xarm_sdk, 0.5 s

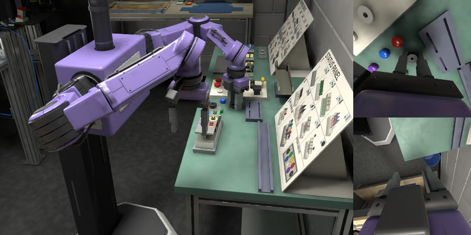R 420 -259 182, 0 0 -100, 100 6 0, 70. L 459 210 15, 0 0 -100, 79 -61 0, 27. Camera 662 -1039 672, -29 82 -49, 95 31 -4
right.set_servo_cartesian([419.7, -259.3, 181.8, 179.8, 0.0, 93.7])
right.set_gripper_position(630)
left.set_servo_cartesian([458.9, 210.0, 15.0, -180.0, 0.2, 52.3])
left.set_gripper_position(241)

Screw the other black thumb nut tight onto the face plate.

right.set_servo_cartesian([419.7, -259.4, 181.8, 179.8, 0.0, 93.7])
left.set_servo_cartesian([457.0, 198.6, 43.9, -180.0, 0.2, 57.6])
left.set_gripper_position(133)
